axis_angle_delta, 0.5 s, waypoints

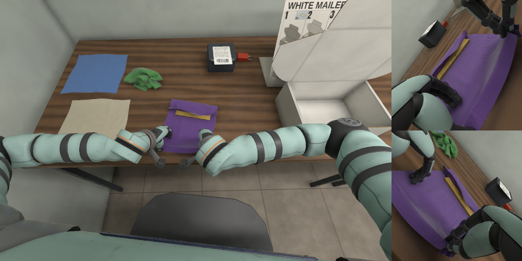R 352 8 35, 0 0 -100, 99 16 0, 0, tips 12 38 104, 18 43 106, 2 39 106. L 364 149 14, 2 0 -100, -96 29 -2, 40, tips 12 -13 105, 18 -65 105, 3 -66 105. Base. Head 6 54. Camera 130 8 565, 47 6 -88, 10 -100 -1

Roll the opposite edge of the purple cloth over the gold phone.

right position: 0.0 0.0 0.0; thumb: 0.6 3.2 -2.0; index: -0.3 -2.4 -1.3; middle: 0.3 -1.3 -0.8
left position: 0.0 0.0 -0.4; gripper: 3.5; thumb: 0.1 -0.5 0.0; index: 0.0 0.4 0.0; middle: 0.0 0.5 0.0
base: 0.0 0.0 0.0
